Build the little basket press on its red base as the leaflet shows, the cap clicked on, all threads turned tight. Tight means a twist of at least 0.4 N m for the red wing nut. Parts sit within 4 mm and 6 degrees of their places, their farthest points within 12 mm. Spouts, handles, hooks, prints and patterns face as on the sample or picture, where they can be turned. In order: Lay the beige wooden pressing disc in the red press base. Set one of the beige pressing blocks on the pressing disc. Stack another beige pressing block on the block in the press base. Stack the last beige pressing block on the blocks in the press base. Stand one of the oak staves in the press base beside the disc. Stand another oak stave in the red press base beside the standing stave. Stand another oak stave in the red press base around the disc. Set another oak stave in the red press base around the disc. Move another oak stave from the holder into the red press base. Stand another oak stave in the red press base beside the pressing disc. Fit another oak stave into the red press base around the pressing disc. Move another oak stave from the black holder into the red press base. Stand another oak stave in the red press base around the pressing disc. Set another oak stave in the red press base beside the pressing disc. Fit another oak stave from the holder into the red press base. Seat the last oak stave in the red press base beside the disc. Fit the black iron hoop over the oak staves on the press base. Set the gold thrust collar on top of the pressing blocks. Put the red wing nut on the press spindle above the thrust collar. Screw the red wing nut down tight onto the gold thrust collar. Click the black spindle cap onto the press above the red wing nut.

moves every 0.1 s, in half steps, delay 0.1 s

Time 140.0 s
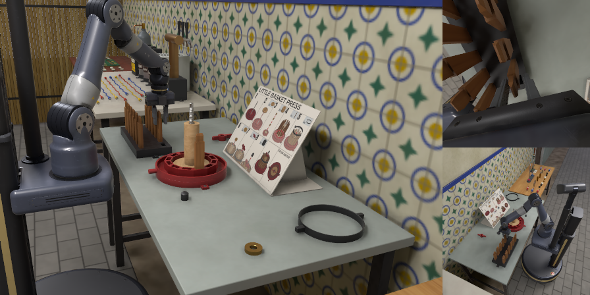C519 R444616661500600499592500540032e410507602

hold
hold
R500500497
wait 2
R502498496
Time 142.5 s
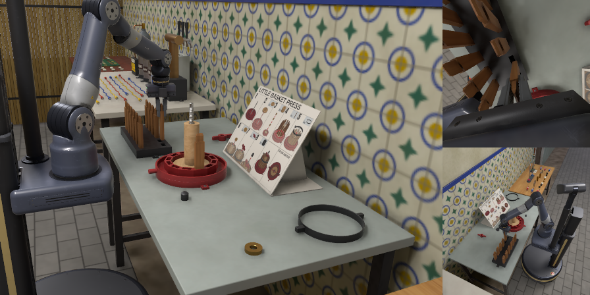C519 R449607655500600499597500525013e409504595

R559480414500530500500
R556480414499528499500
R556480414499528499500
R559480414500528500500
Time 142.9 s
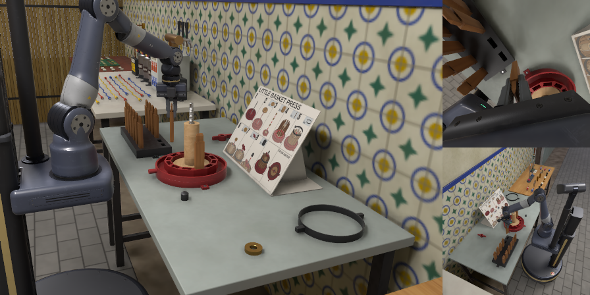C519 R462603636500600499600500503013e409501585

R566480418500526500500
R568478427499524499500
R574478433499524499500
R579478435499524499500
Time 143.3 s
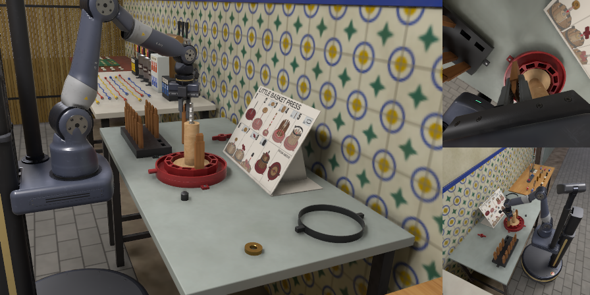C519 R477598620500600500599500483013e413501580

R579480435500524500500
R574482430500524500500
R563486421499526499500
R550490411499526499500
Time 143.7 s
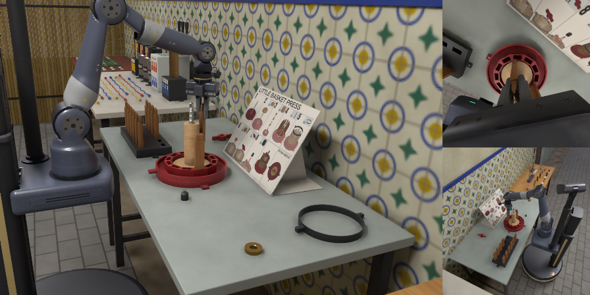C519 R493594604499600500594500465013e420502576

R531502405500528500500
R514514407500528500500
R503530428499528499500
R498542455499524499500
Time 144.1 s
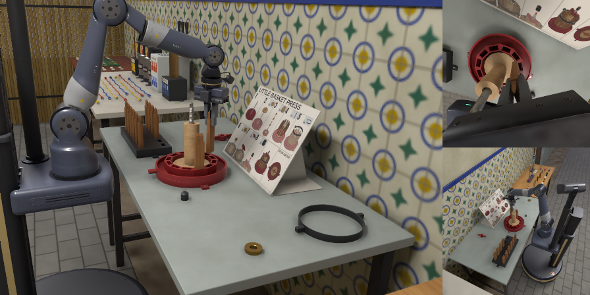C519 R497598585499600500584500446013e422503571

R498538480499514499500
R499526493
R499514499500502500500
hold
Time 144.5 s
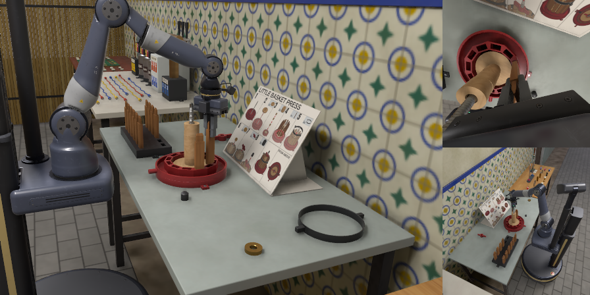C519 R497604583500600499580500440013e424503570

hold
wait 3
R499498501
hold
R499498501
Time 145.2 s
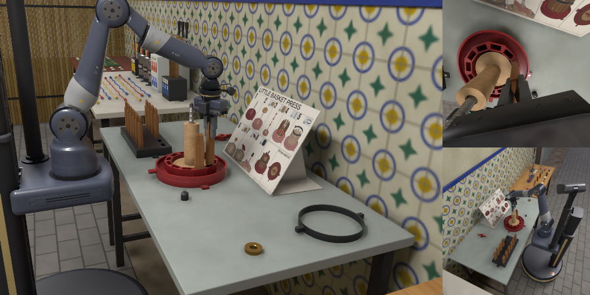C519 R497604583500600499580500440013e424503570

hold
hold
R497502500
R496506498
R496512498
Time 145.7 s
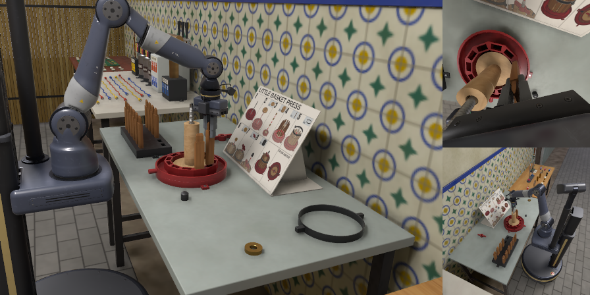C519 R497605583500600499580500440013e424503571

R499520499
R499530499
R499538499
R500536500
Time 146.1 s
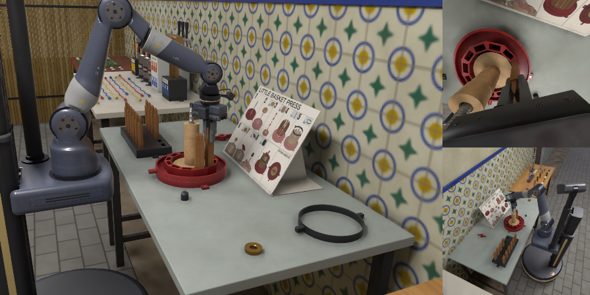C519 R497611583500600499580500440013e427505571

R500528500
R497516500
hold
R499512499
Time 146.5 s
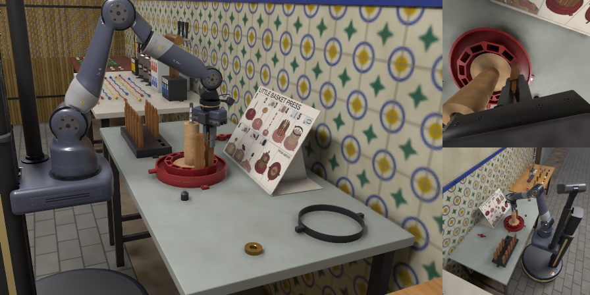C519 R497613583500600499580499440013e428505571

hold
hold
R499506499
R499500499500498500519
R499498499
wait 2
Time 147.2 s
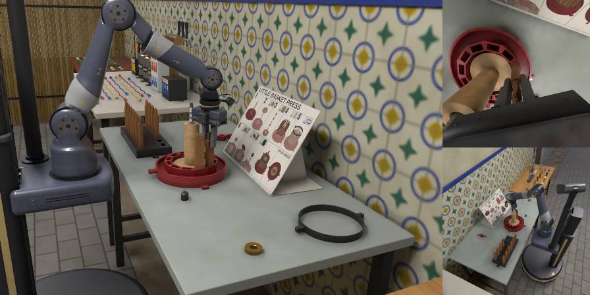C519 R497613583500600499581500441029e428505571

R500498503
R510498513
R522500529
R535498555500490500500
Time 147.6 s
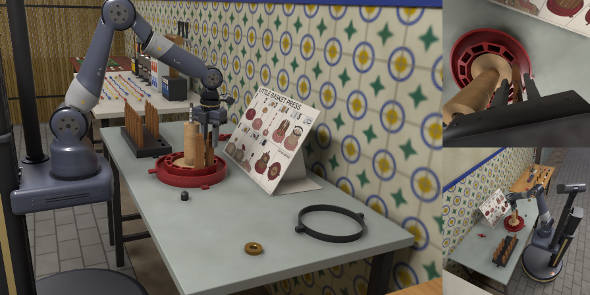C519 R498613585500600499581500441032e430506573

R541496575500478500500
R521494583500468500500
R489494582500464500500
R458494581501464499500
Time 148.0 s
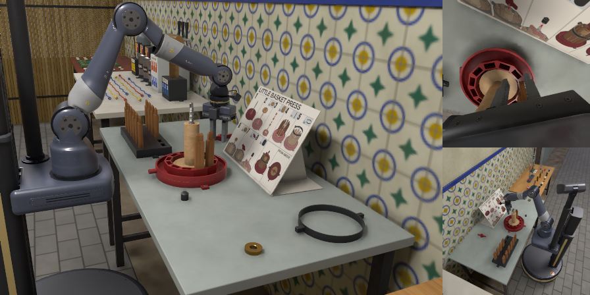C519 R504612601500600499590500456032e434510580

R436500580503466500500
R423504576501470501500
R420506573500472500500
R419506572500474500500
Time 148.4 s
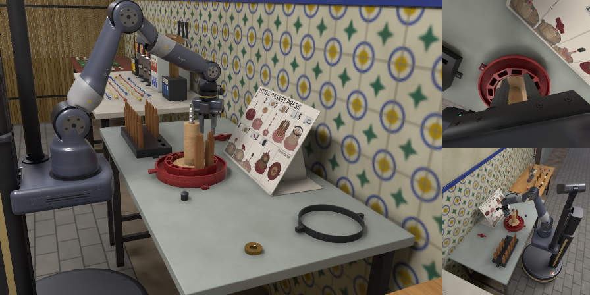C519 R490613619500600499598500480032e426507586

R418506573501474501500
R418506573501472501500
R418506573501472499500
R419504572501472499500
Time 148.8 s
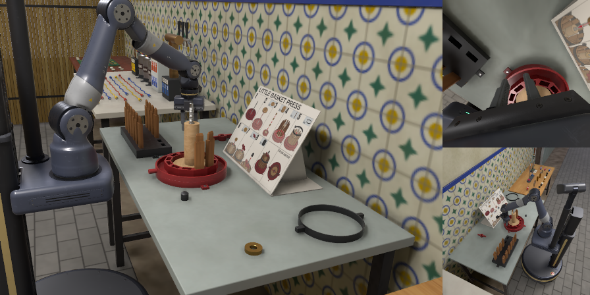C519 R472614635500600499600500501032e418505592

R418506570501470501500
R418506570501470501500
R419506572501472501500
R425504577501472501500
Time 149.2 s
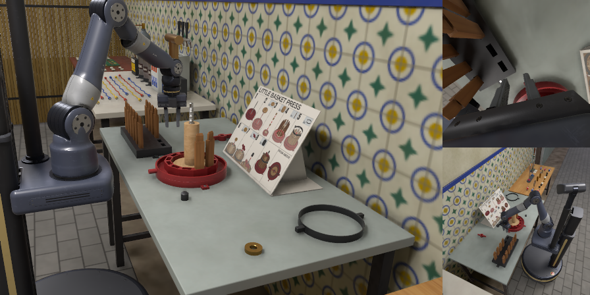C519 R454615651501600499597499523032e412506598

R434502579501474501500
R450500572500482500500
R464500564500490500500
R479500545501496501500
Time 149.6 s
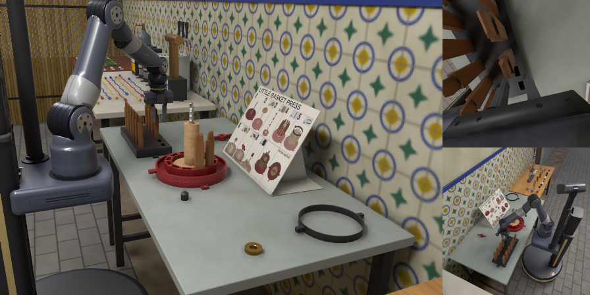C519 R441616668501600499592499539032e409509607

R488498528
R495498513
hold
hold
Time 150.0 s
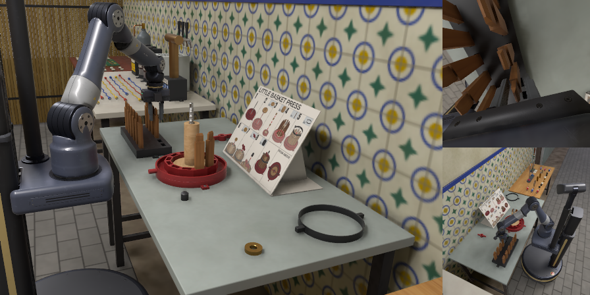C519 R439616674500600499592500540032e409511610

R500498497
hold
R500498497
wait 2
R500498497500500500475
hold
